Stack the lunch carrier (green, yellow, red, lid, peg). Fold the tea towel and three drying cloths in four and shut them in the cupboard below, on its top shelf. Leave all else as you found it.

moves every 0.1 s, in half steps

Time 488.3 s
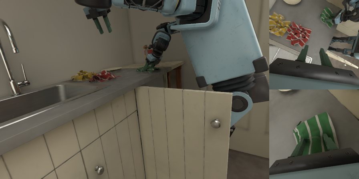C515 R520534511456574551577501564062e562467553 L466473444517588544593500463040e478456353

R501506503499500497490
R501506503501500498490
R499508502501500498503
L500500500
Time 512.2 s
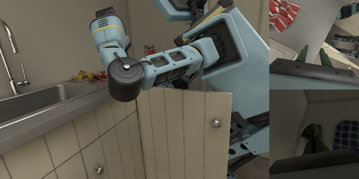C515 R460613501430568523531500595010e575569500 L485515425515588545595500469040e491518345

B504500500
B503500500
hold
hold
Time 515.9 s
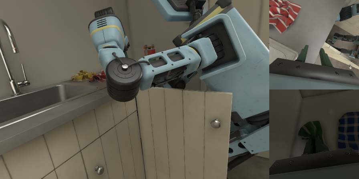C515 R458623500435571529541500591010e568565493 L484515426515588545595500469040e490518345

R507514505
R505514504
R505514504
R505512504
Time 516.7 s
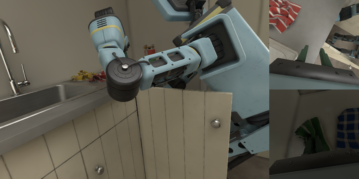C515 R460627501435571529541500591010e568565494 L484515426515588545595500469040e490518345

hold
R500502500
R500504500
R500506500
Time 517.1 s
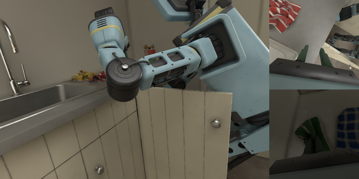C515 R460628501435571529541500591010e568565493 L484515426515588545595500469040e490518345

R501508498
R501508498
R500506500
hold
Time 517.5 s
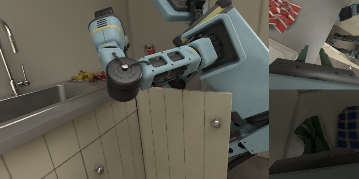C515 R460629501435571529541500591010e568565493 L484515426515588545595500469040e490518345

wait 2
R500502500
R500506500
R500508500
R500510500
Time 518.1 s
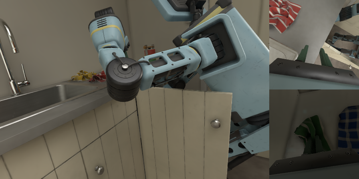C515 R459630501435570529541500591010e567564493 L484515426515588545595500469040e490518345

R502512501
hold
R504512502499500497510
R502512501
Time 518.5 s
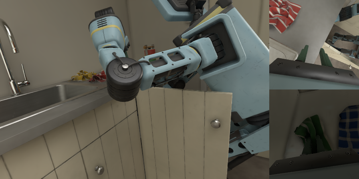C515 R460631501435570529540500591020e566563492 L484515426515588545595500469040e490518345

R500508500498500499513
hold
R501504498500500500508
hold
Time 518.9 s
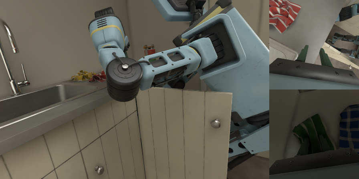C515 R459631500435570529540500591036e566563492 L484515426515588545595500469040e490518345

R499504497501500498508
hold
R499504497499500497508
hold
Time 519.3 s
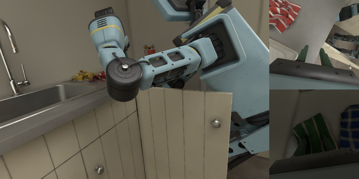C515 R459631500435571528540500591052e565562491 L484515426515588545595500469040e490518345

R499504497500500500508
hold
R501504498500500500509e492492503
R499504497
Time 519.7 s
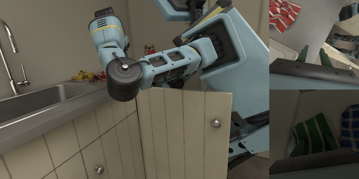C515 R458631499435570529540500592068e564561491 L484515426515588545595500469040e490518345

R499504502501502498508
R500504500
R501504498499500497509e494496504
R499504497
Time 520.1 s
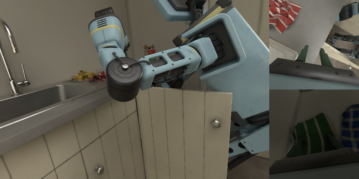C515 R458631499435571529541500591084e563559491 L484515426515588545595500469040e490518345

hold
R501498498500500500500
R502496501
hold
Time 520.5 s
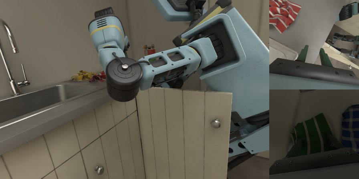C515 R458630499435571529541500591085e563560492 L484515426515588545595500469040e490518345

R500498500
hold
hold
R500498500
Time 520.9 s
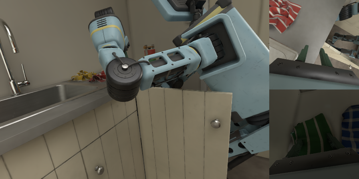C515 R458630499435571529541500591085e563560492 L484515426515588545595500469040e490518345

R500494500
R501486498
R503480499
R504476500
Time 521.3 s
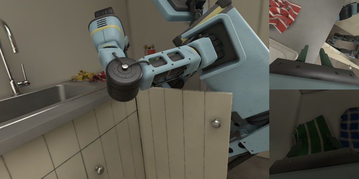C515 R458627498435571529541500591085e565562494 L484515426515588545595500469040e490518345

R505474498
R507472499
R508472497
R515476496
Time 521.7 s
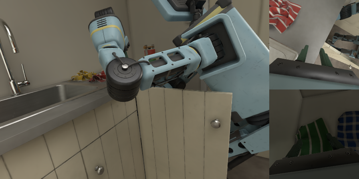C515 R460621498435571529541500591085e569566497 L484515426515588545595500469040e490518345

R520478493
R527482492
R528480490
R525482491
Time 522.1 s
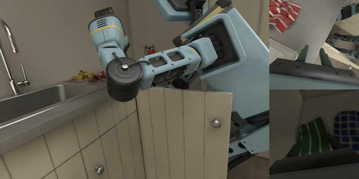C515 R466616496435571529541500591085e575571500 L484515426515588545595500469040e490518345

R521484492
R515492496
R508494497
hold
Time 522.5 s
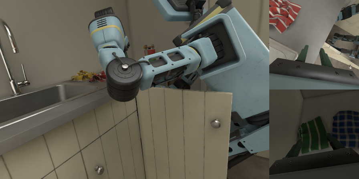C515 R469614495435571529541500591085e578573501 L484515426515588545595500469040e490518345

hold
hold
B496500500
B485501500
B470502500
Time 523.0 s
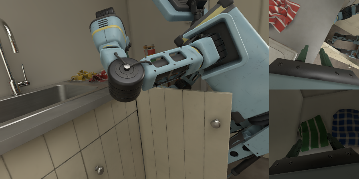C515 R472615493436571529541500591085e581573500 L486515424516588545595499469040e492518344

B456504500
B447504500
B444504500
B448504500
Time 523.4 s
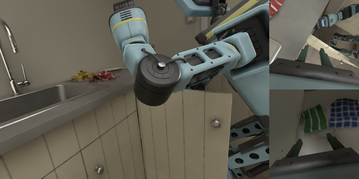C515 R489614481435571529541500591085e598573487 L504515412515588545595500469040e509518332

B456504500
B468502500
B484501500
hold
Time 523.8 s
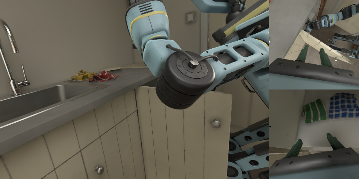C515 R501614473435570529541500591085e610573479 L517514403515588545595500469040e522518323

hold
hold
hold
hold
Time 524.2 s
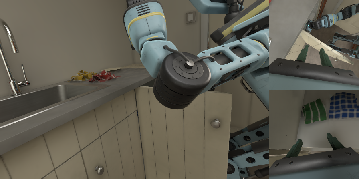C515 R500614473435571529541500591085e610573479 L515515404515588545595500469040e521518323

hold
hold
R505500498
R516500494
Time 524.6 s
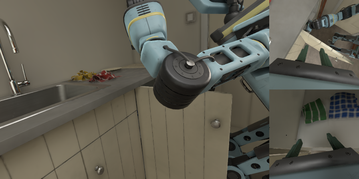C515 R501614473435571529541500591085e610573479 L515515404515588545595500469040e521518323

R535500489
R551500483
R565502475499498497500
R570500473
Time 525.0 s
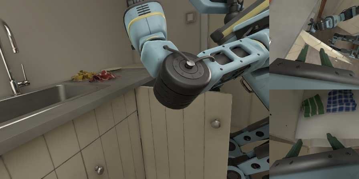C515 R513614469436571528540500592085e619579480 L515515404515588545595500469040e521518323

R573500472499498497500e555526508
R573498472499498497482
R572494474499496497500
R570490473498496495471
